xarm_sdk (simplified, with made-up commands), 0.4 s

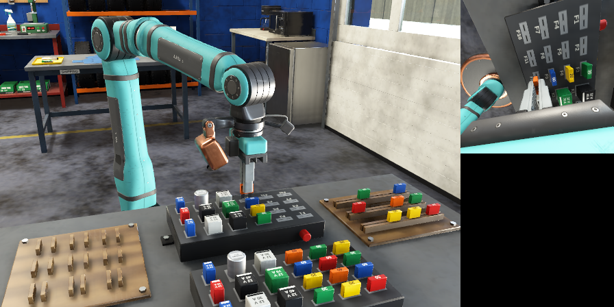R 484 229 69, 0 0 -100, 100 7 0, 8. Camera 1283 1 460, -91 22 -36, 23 97 0
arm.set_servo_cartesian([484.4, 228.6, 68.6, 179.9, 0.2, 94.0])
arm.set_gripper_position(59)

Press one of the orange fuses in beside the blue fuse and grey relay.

arm.set_servo_cartesian([484.4, 229.0, 60.3, 179.7, 0.2, 94.0])
arm.set_gripper_position(0)
